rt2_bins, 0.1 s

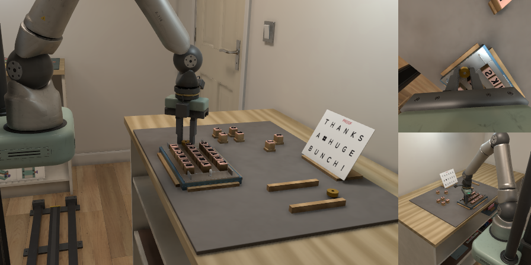R 434 -152 47, 0 0 -100, 82 -57 0, 24. Base. Camera 140 -1156 411, 30 90 -31, 95 -30 3

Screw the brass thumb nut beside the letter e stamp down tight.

0 128 128 128 128 128 162 164 128 128 128
